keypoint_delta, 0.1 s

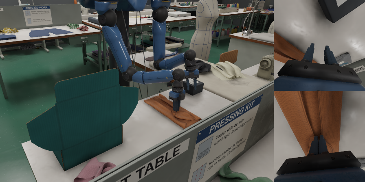R 265 688 1099, 5 100 -6, 80 0 61, 6. L 390 623 1266, 15 97 -20, 98 -17 -11, 36. Base. Camera 724, 1 46 89, 100 -3 0

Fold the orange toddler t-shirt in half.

R483501497495500497503500503 L500500486500500496501502505 B500500500
